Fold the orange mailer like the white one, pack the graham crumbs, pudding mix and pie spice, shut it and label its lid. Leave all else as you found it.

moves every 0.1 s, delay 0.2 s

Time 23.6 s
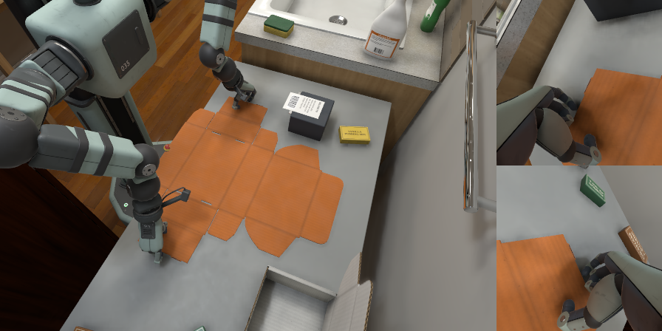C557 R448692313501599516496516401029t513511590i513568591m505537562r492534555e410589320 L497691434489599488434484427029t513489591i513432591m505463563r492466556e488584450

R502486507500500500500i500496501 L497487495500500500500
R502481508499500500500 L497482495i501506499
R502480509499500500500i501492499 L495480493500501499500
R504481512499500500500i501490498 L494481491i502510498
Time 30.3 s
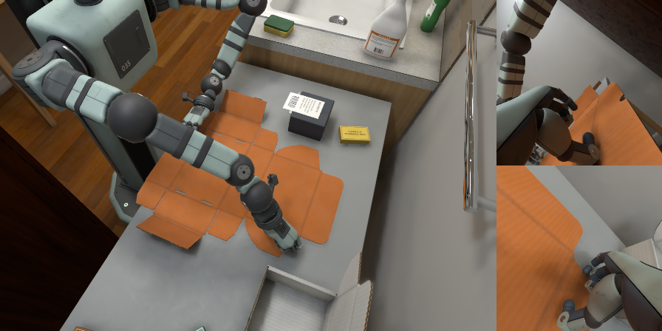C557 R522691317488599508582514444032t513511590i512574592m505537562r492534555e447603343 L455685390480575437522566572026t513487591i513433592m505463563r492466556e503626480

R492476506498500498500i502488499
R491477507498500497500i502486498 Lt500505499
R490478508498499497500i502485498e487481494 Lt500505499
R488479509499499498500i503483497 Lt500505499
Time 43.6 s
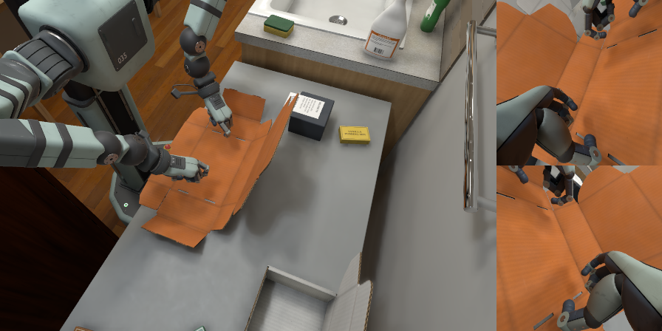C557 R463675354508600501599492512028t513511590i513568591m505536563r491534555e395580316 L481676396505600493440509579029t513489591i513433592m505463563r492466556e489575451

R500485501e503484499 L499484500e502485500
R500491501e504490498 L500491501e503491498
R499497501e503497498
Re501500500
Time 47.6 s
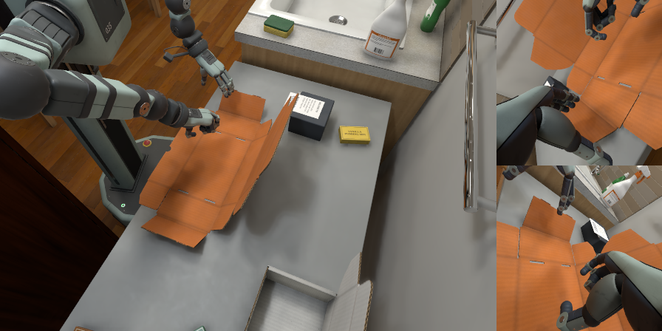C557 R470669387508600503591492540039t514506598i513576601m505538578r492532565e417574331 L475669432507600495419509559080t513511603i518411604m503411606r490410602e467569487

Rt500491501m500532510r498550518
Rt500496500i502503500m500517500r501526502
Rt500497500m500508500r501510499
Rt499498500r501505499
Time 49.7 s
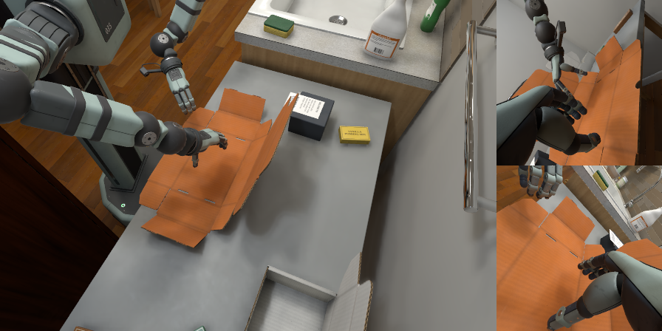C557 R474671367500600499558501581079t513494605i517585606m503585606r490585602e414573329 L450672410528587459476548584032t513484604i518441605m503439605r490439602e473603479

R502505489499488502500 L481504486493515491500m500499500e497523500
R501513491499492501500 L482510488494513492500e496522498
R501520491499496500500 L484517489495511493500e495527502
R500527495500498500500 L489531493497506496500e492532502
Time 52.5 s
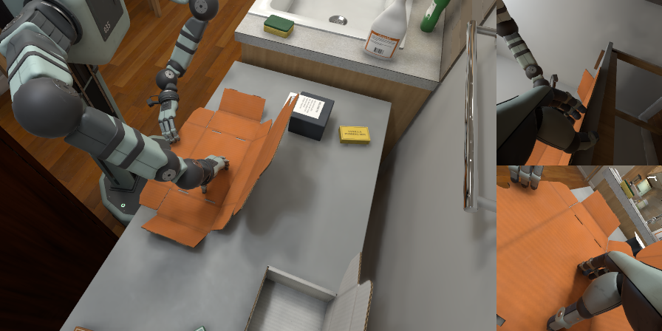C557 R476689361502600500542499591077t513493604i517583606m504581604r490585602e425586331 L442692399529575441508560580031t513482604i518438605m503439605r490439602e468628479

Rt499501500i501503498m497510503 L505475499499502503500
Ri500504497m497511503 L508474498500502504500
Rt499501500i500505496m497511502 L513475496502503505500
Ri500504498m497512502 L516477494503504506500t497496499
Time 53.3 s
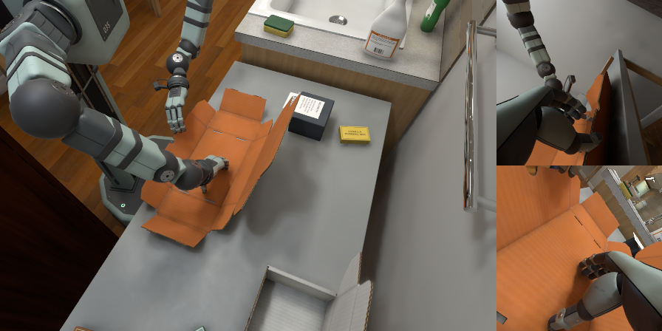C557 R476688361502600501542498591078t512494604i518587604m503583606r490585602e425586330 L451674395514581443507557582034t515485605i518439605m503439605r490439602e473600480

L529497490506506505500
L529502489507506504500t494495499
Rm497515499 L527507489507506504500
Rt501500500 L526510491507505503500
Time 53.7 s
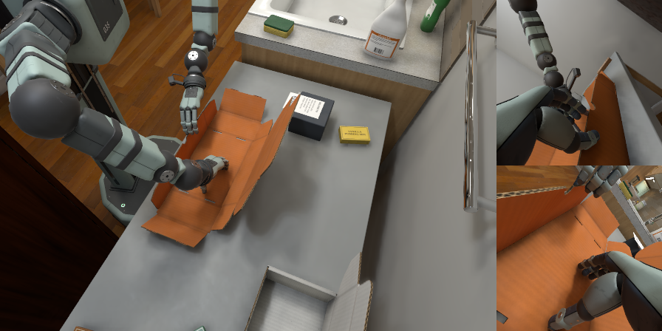C557 R476688360502600501543498590077t512494604i518586605m503583606r490585602e425586330 L463672390501587450511550586029t513481604i518439605m503439605r490439602e472591478

Rm497515499 L517508495505503502500t495498500
Rt501499500m497515499
Lt495499500
Lt496500500
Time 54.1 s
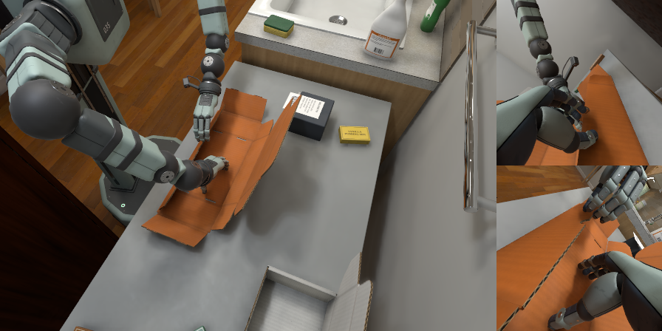C557 R476689360502600501543498590078t513494605i518586605m503585605r490585602e425586330 L467674388496589455513545588028t512480604i518439605m503439605r490439602e471592475

L505502500
Rt500498499m497515499 L510505500501502500500t496501500
L514510499503504501500t497501500
Rm499511500 L515513498504504501500
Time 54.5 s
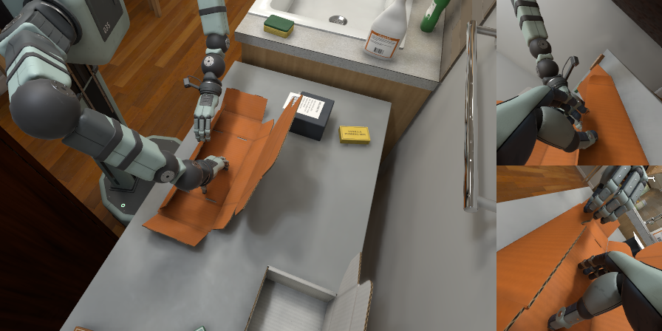C557 R476689360502600501543499590080t513494604i518586605m502588605r490585602e425586330 L470675388495590456515544589029t512480605i518439605m503439605r490439602e471592475

L513514498503503501500t497503500
Rm500509500 L508511499
L504508500t494505500
Rt501500500m501508501 L495499503498497499500t493506500
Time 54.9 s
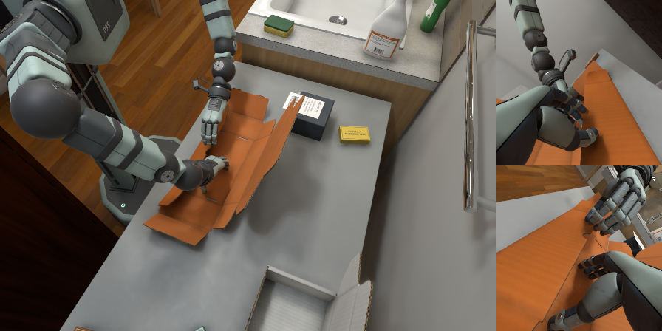C557 R476689360502600500543499590080t512493604i518586605m501589605r490585602e425586330 L473677388492591459517541589027t515478604i518439605m503439605r490439602e471595474

Rt501501500m501507501 L486490507494495497500t492508500
Rt501502500m501506501 L479487510492494496500
Rt500503500 L476489513491493496500t496506500e504495515
Rt500504501m500504501 L475494513492494495500t498504501e504505512
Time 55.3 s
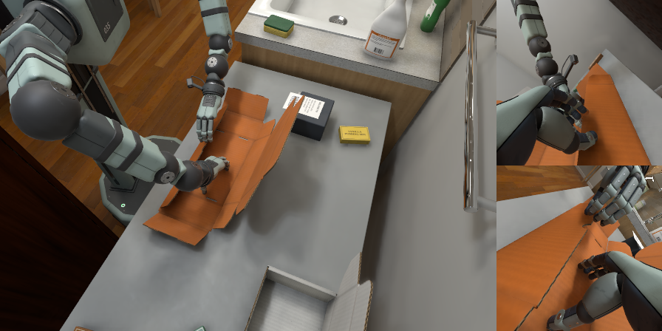C557 R476689360502600501543498590080t514493604i518586605m503589605r490585602e425586330 L467674390498588453513546588031t510483604i518439605m503439605r490439602e471591476

Rt500504501 L477499511493495495500t499503501
Rm501503501 L480500509495495496500t501501501
Rm501503502 L483498508497495497500t503498500
Rt499504501m501502502 L489486510500496499500t504496500
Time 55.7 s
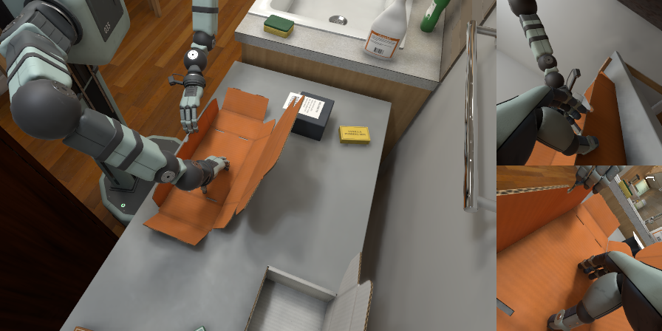C557 R476689360502600501543498590080t514494604i518586605m503589605r490585602e425586330 L457672394509583445509555583035t509487605i518439605m503439605r490439602e473594481

L497475513504497501500
Rm500501502 L503481520509495503500
L507494526514493505500
Rm500500502 L510500529516493507500
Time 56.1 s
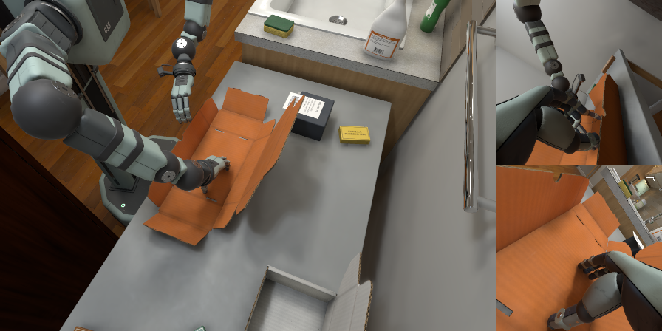C557 R476689360502600501543498590079t513495604i518586605m503588605r490585602e425586330 L455665401513586451503549587032t512483605i518439605m503439605r490439602e472583484

Rt499503500 L511500530516492507500
Rm501500502 L510500530516492506500
Rm501499502 L509501530516493506500
L509501529516493507500
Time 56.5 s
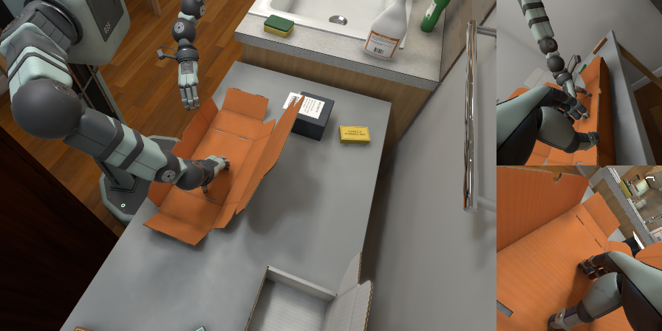C557 R477689361502600501543498590079t513495604i518586605m503587605r490585602e425586330 L459665416507597477487524596032t512483605i518439605m503439605r490439602e466566485

L510501527515493507500
Rm501498502 L506501517510495504500
hold
Rm501498503
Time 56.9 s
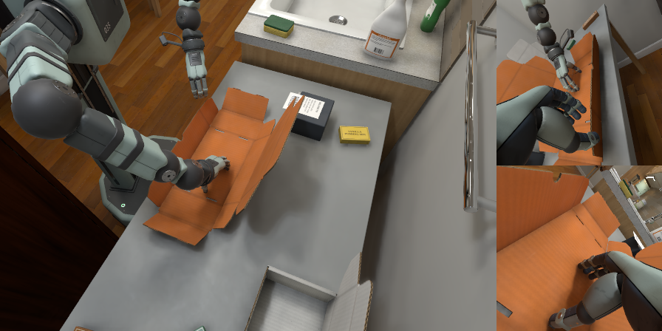C557 R477689361502600500543499590078t513496604i518586605m503587605r490585602e425586331 L462665426501600495477506597032t512483605i518439605m503439605r490439602e459557485

Rm501497503
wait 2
Rm501497503
L500501499
Rm501496503
hold
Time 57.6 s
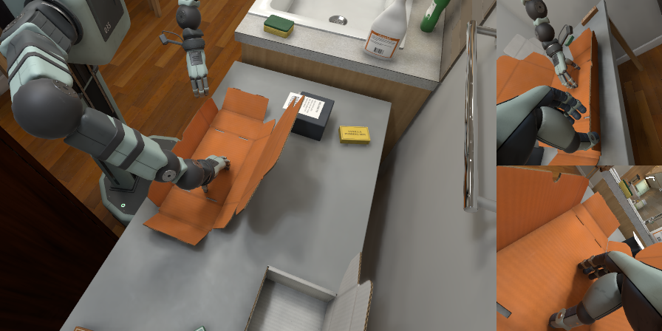C557 R477689361502600501543498590077t513496604i518586605m503587605r490585602e425586331 L462665426501600495477505597032t512483605i518439605m503439605r490439602e459557484

hold
R495491499t500507501i500496500m500496501r500496500 L505490489500504500500t500503499i500497500m500497500r500496500
R495469499t500509501i500492500m500493500r500493500 L510482477501508500500t500506499i500493500m500493500r500493500
R499451501t500511500i500490500m500491499r500490500 L513486466502511500500t500510500i500490500m500490500r500490500
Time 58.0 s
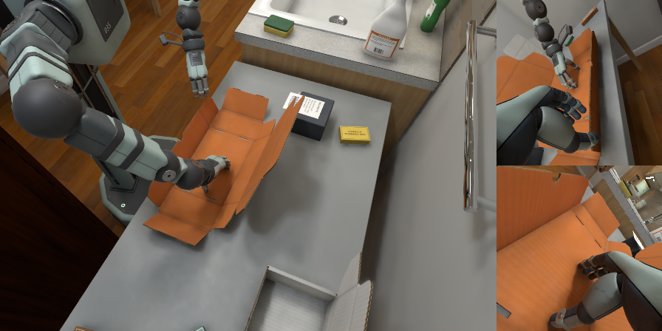C557 R476685360500600499543501590071t513500605i518583605m504584606r490583602e424584331 L464663422501600495481505598034t512484604i518437605m503437605r490437602e458556484

R495449501t500511500i500490500m500491499r500489500 L513494459502514500500t500511500i500489500m500489500r500489500
R487458499498500500500t500511500i500490500m500490500r500489500e474475499 L515498456502515499500t500512500i500489500m500489500r500489500
R478470495498500499500t500505500i500489500m500490500r500489500 L518500454502515499500t500512500i500489500m500489500r500489500e508526475
R466484492498501497500t500504500i500490500m500489500r500493500 L518500454502515500500t500511500i500490500m500489500r500490500e511532478
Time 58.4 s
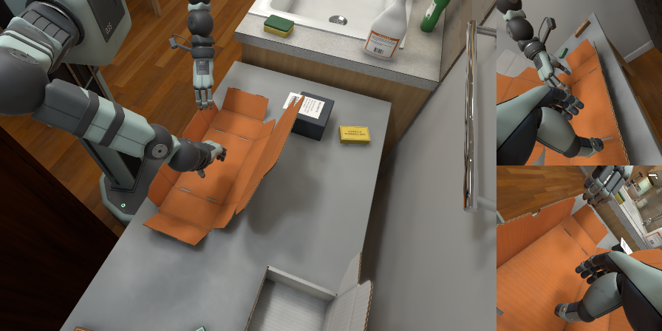C557 R473667360499600496543503590048t513511605i518571605m504574605r490571602e414570331 L470660406500600499499501600057t512495604i518425605m503425605r490425602e457559474

R455495490498501496500t500503500i500495500m500495500r500495500 L518500456502514500500r500493500e511537478
R450499491498500496500i500496500m500495500r500496500e463484502 L516504459502514499500e509543477
R449500491498500496500t500499500i500499500m500499500e483468517 L513511466502512499500m500499500e504545474
R448500489498501496500t501511498i500492499m500495499e497463525 L510525480501507500500
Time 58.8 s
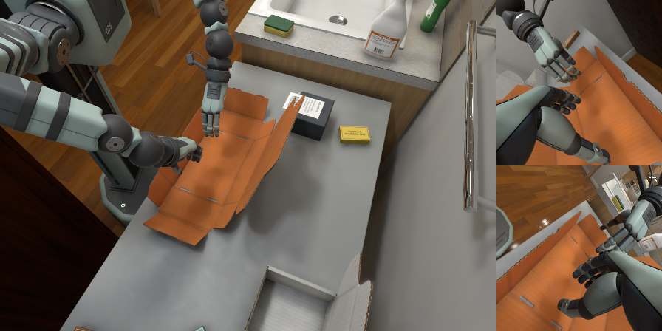C557 R456663355505600494544503590035t513516605i518562605m504564605r490563602e395564329 L478661386501600503522497597079t512506604i518415605m503415605r490415603e461574464

R450500489498502496500t500501500i500499500m500498500e503471523 L505538492
R450501489498502496500t500506499i500497500m500498500e504481517 L501546499e503542493
R453504490497501496500t499497500i500503500e507491509 L500545501e504542497
R467513493495501492500e511506496 L499529501
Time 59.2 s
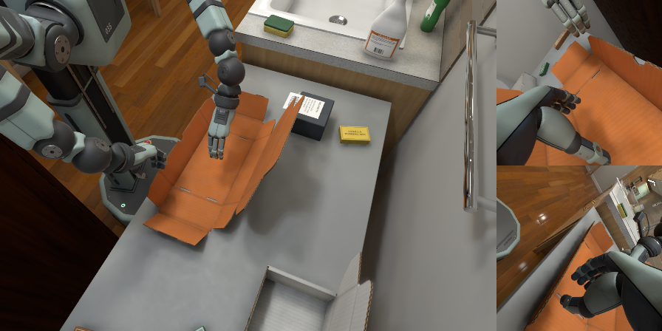C557 R434664350512599491546503589027t513520604i518559605m504561605r490561602e395551339 L480677380500600504529496596079t512506604i518415605m503415605r490415603e462592457

R482523496493501488500e512522482 L499509501
R492531499492501487500e509536473
R498535500491501486500e504546469
R503538499492500488500e504552471
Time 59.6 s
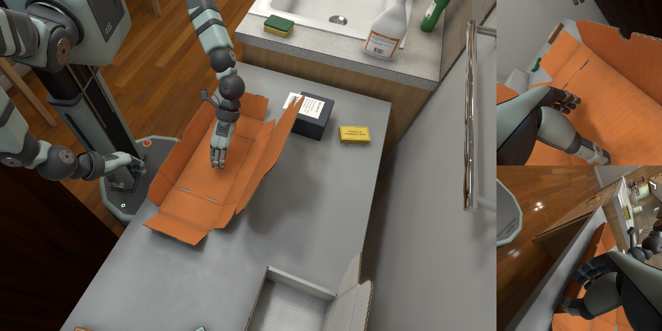C557 R425673347527594481548504588030t512518604i518561605m504561605r490561602e399559333 L480684380501600504528496596079t512506604i518415605m503415605r490415603e463599457

R505538499495500492500e500550477
R503523500497501496500e495529487
R501507501e498510496
hold
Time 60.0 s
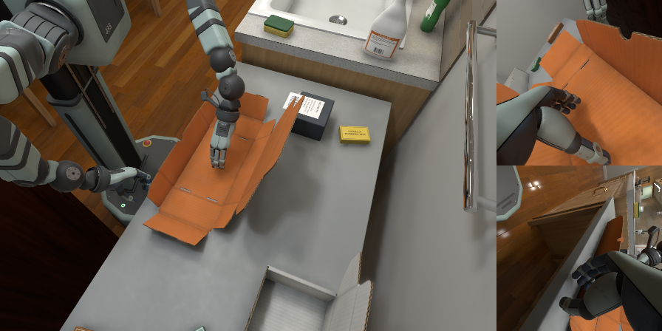C557 R427687346539588473550505587030t512518604i518561605m504561605r490561602e398577323 L481684379501600504528496596079t512506604i518415605m503415605r490415603e463599457

hold
hold
hold
hold
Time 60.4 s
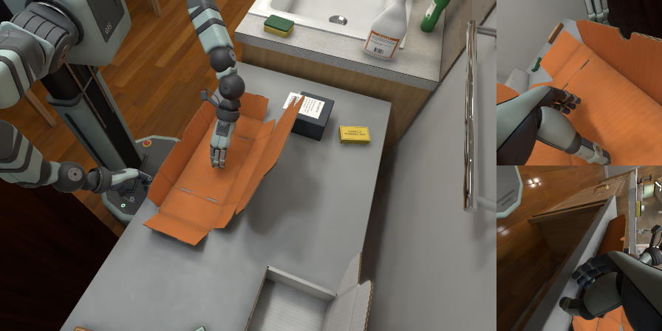C557 R427688346539588473550505587030t512518604i518561605m504561605r490561602e399578323 L481684380501600504528496596079t512506604i518415605m503415605r490415603e463599457

L498499501
hold
hold
R499499501 L499506502
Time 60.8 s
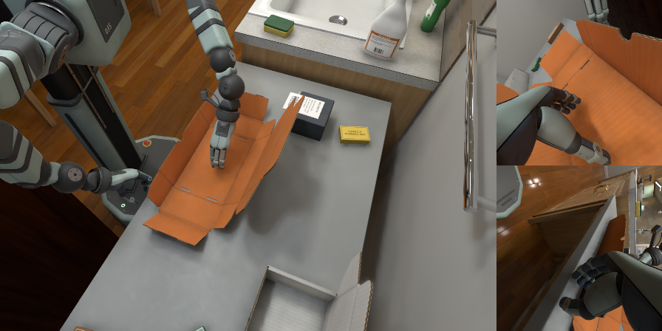C557 R427688346539588473549505587030t512518604i518561605m504561605r490561602e399578323 L480684379501600504528496596079t512506604i518415605m503415605r490415603e463599457

L499514502
L499517501e498521499
L499515501e498520501
L499512504e499515500
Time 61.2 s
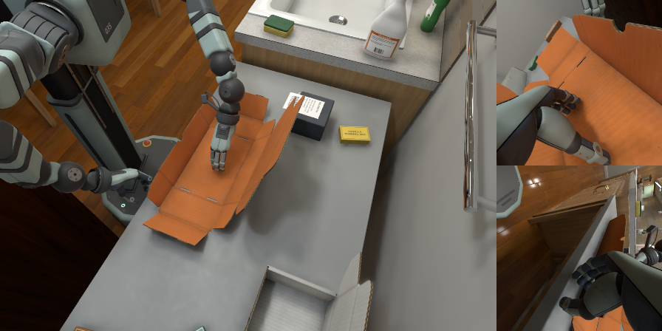C557 R427687346539588473549505587030t512518604i518561605m504561605r490561602e399578323 L480688379501600502528498596078t512506604i518415605m504417604r490415603e463604457

Le498510498
L499510503m500498502
Lt501500500
R501500498 Lm499497503
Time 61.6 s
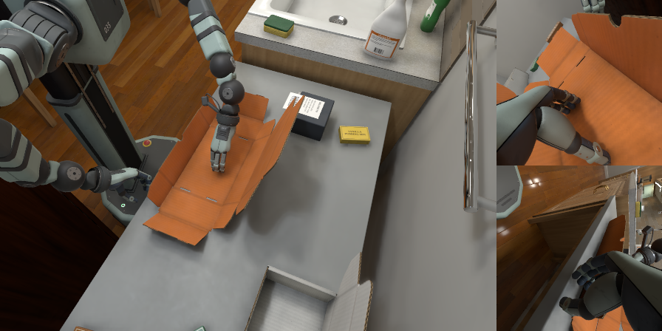C557 R427687346539588473549505587030t512518604i518561605m504561605r490561602e399578323 L480689379501600500528500596079t512507604i518415605m504416603r490415603e463606458

R507500489501500500500
R515500480502499500500 Li499500500
R520496480507499499500 Lm498496503
R523492486513499497500
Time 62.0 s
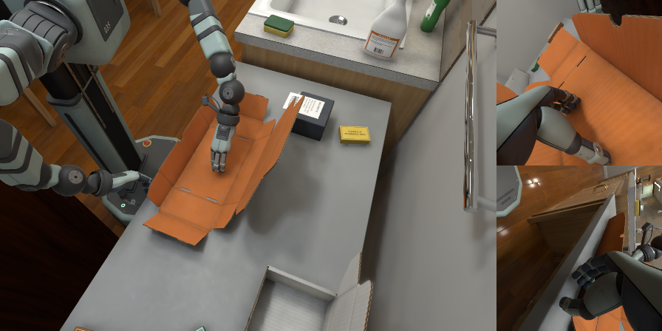C557 R431687341539589476549502587030t512518604i518561605m504561605r490561602e399577324 L480689379501600500528500596078t513507604i518415605m504416604r490415603e463606458

R525490491516499496500
R526491496517499496500 Lm498495502
R525490503515502500500 Li501500500m497495502
R523489508514505505500r499501500 Lm497494502
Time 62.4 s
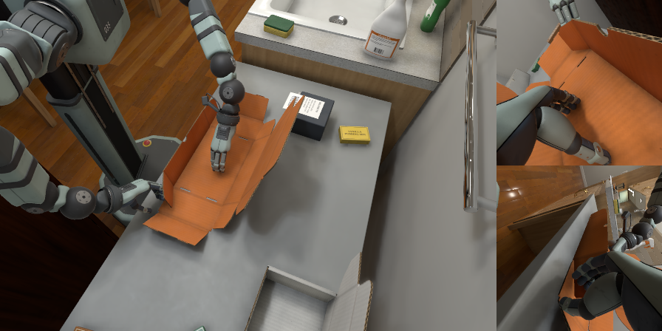C557 R442683338544590498547479585030t512518604i518561605m504561605r490561602e397580322 L480689379501600499529500596078t513507604i517415605m504417605r490415603e463606458

R519489513512507508500 Lm497493501
R516489517511508509500e500493502 Lm497492501
R512490518507507511500m499502500
R508490517503504512500 Lm497492501
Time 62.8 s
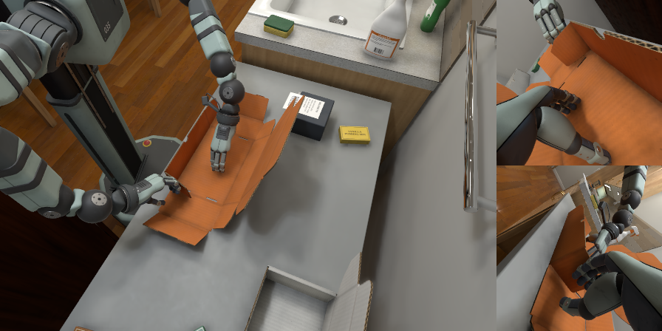C557 R449679344534593510557471577030t512518604i518561605m504560605r489562602e397579323 L480689379501600499529501596078t513507604i518415605m504416605r490415603e464606458

R506491519498500514500m500501500
R505493521494497515500
R502495523492496515500 Lm497491501
R499497521493496513500i500502501
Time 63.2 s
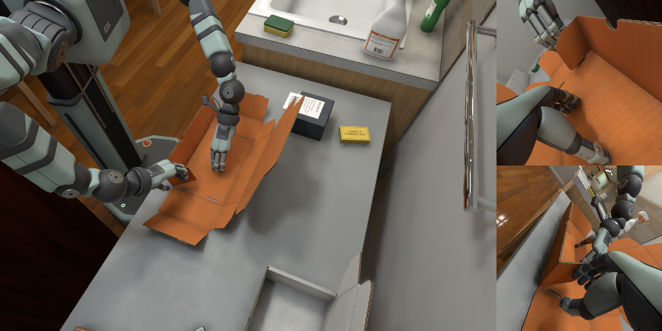C557 R451675352515599507563485576030t512518604i518560605m503561605r489562602e405569328 L480689379501600499529501596078t513507604i518415605m504416605r490415603e463606458

R498500504499499503500 Lm496491500
R499502485505502491500
R499505476508504486500i500501500
R497507476507504485500
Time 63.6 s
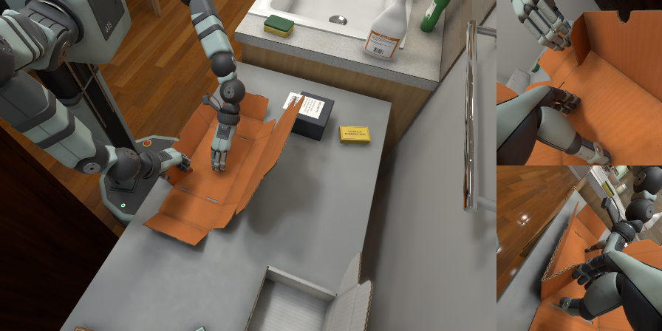C557 R451675355510599505563490577031t512518604i518562606m503561605r489562602e407566330 L480689380500600499529501596079t513507604i518415605m504414605r490415603e464606458

R496508480504501486500
R495509482501499487500
R497507481499499491500i500499500
R502503479498501496500e500507498 Lm496490501
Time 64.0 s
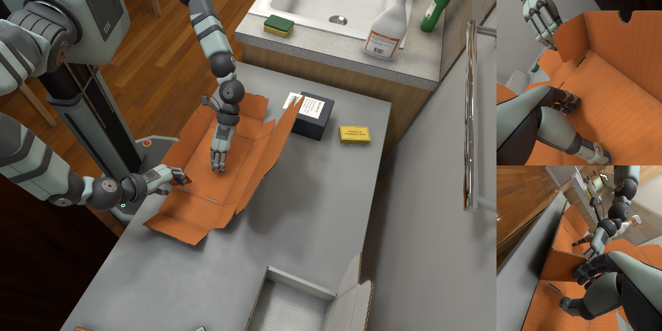C557 R450678344533594511560470574031t512518604i518562606m503561605r489562602e397578323 L480689379501600499529500596079t513507604i518415605m503416605r490415603e463606458

R510497474502506502500
R516493470507511506500
R518492469508514507500
R520493470508513507500
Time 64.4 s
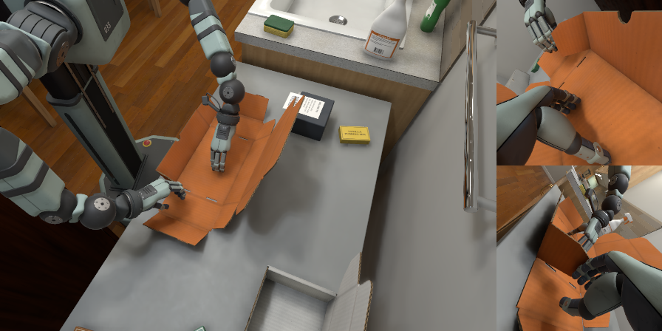C557 R453677334531594512567469568031t512518604i518561606m503561605r489562602e396580322 L480689379501600499529501596079t513507604i518415605m503415605r490415603e464606458

R525495470506510505500
R529498471504506503500 Lm497489500
R530501476502503502500
R531502480
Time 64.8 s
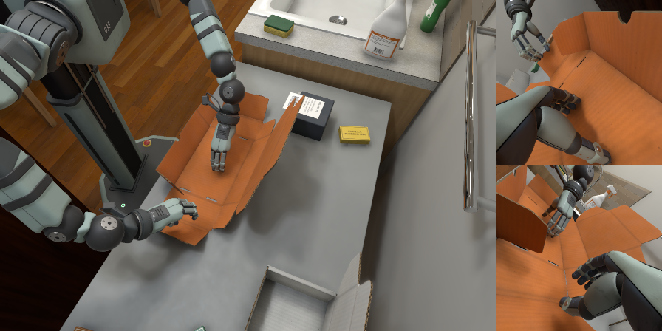C557 R464675321526595517578469554031t512518604i518561606m503561605r489562602e395586321 L480689379501600499529501596079t513507604i518415605m503416605r490415603e464606458

R530502482
R529502483 Lm496489499
R529502484
R527503486
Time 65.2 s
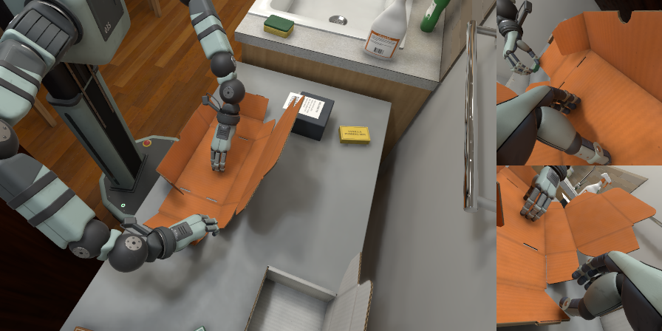C557 R477676313525595517579470553031t512518604i518561606m503561605r489562602e400596320 L480689379501600499529500596079t513507604i518415605m503414605r490415603e464606458

R515502493
R504501499 Lm497493501
hold
Lm497494501
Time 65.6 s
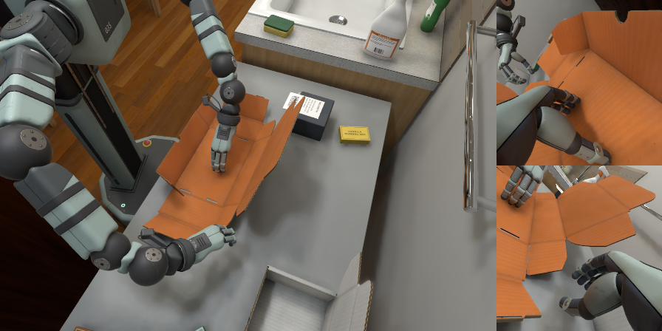C557 R484676309525595517579469553031t512518604i518561606m503561605r489562602e407601321 L481689379501600499529500596080t513506604i518415605m503412605r490415603e464606458

hold
Lt499500500m498495501
R501501500
Lm498496501
hold
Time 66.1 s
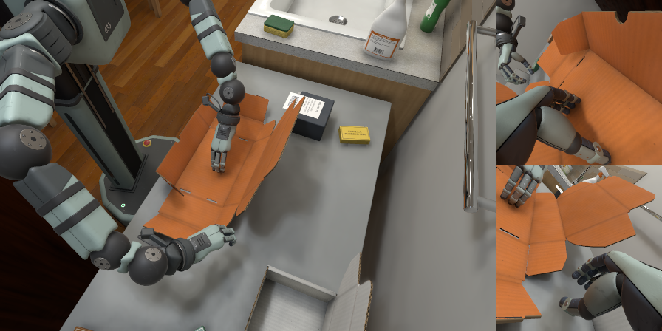C557 R484676309526595517579469553031t512518604i518561606m503561605r489562602e407602321 L481689379501600499529500596080t512506604i518415605m503412605r490415603e464606458

Lm498496501
Lm498497501
hold
R502509501
R504522502 Lm498498502
R506524510
R509516521 Lt500501500
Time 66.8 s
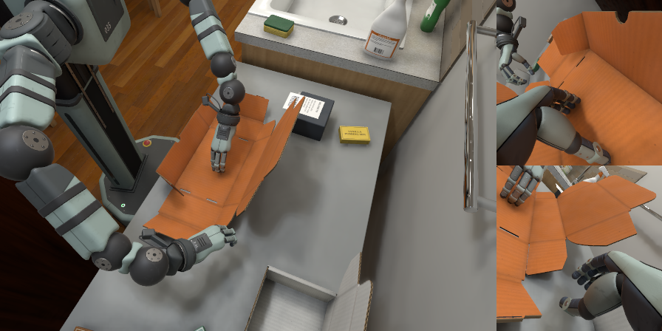C557 R485679309526595517579469553031t512518604i518561606m503561605r489562602e409606322 L480689379501600499529500596080t512507604i518415605m503413605r490415603e464606458

R505507528 Lm499498502
R494504526 Lt501500500
R485497518499500499500 Lt500499500
R479489511499498498500 Lm498499501
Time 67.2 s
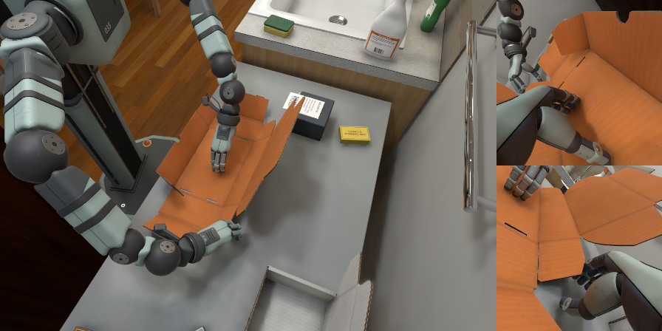C557 R487686319526595517579469553031t512518604i517561606m503561605r489562602e410603322 L481689379501600499529501596080t512507604i518415605m503413605r490415603e464606458

R476486507498497496500
R474489507496496494500e468490494
R475493510494494492500i501500499e469493497 Lm498500502
R477495515493492491500e478493498
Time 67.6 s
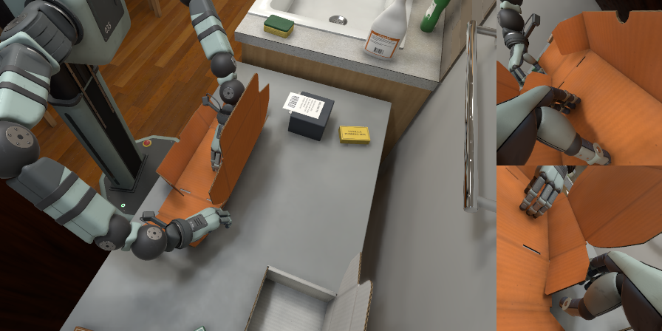C557 R477681323531594514575467557031t512518604i517561606m503561605r489562602e398597320 L480689379501600499529501596080t512507604i518415605m503413605r490415603e464606458

R483494520491491492500e492484501
R491492524489491494500 Lm499500502
R499491526489492497500
R507492527491494499500 Lm499500502
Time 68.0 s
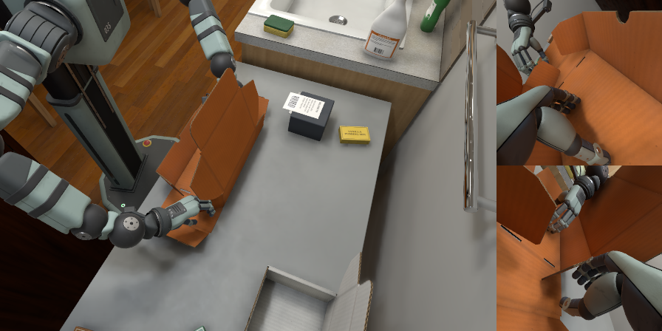C557 R470678331541591506563467570031t512518604i518561605m503561605r489562602e394589320 L480689379501600499529500596080t512507604i518415605m503414605r490415603e463606458

R513495525493498499500i500501501
R516498524496501500500 Lm499501502
R520501521497503501500
R523504517497503501500
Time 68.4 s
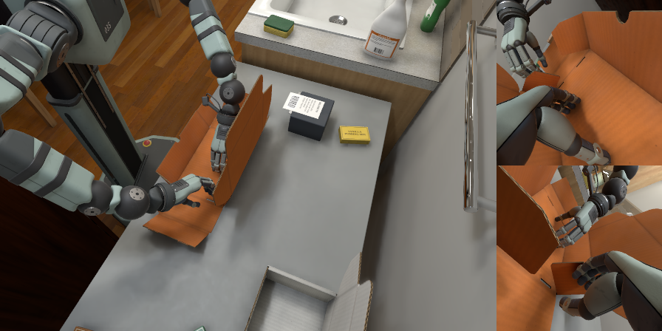C557 R475676342542591498560474576031t512518604i518562605m503561605r489562602e399584322 L480689379501600499529501596080t512507604i518415605m503414605r490415603e463606458

R513503509
R495499496500499500500 Lm499502502
R484496488502498499500
R481496486503498499500e483500497
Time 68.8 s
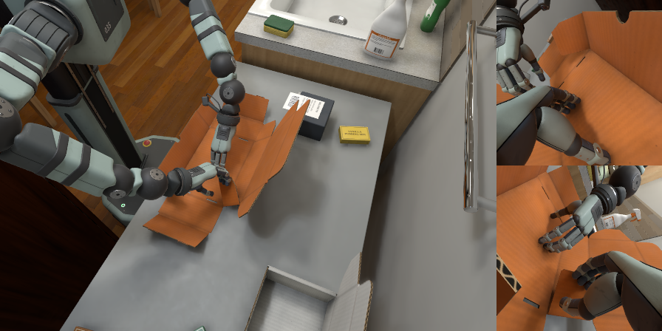C557 R480677346541591494562477575031t512518604i518562606m503561605r489562602e403584322 L481689379501600499529501596080t512507604i518415605m503414605r490415603e463606458

R484499484503498500500e486503497
R487501483503497500500 Lm500502503
R489503481504499500500
R491506480506503501500
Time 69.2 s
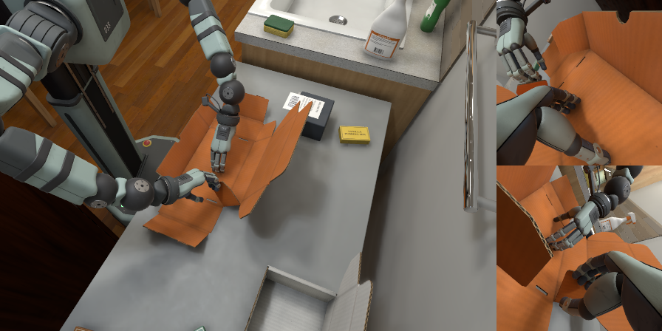C557 R472676339542591500558473577031t512518604i518562606m503561605r489562602e396584321 L480689379501600499528500596080t512507604i518415605m503414605r490415603e463606458

R488500484507505502500
R483490491506504502500e499487503 Lm499503502
R485487496503502501500e503484504
R493494500501501500500e502493502
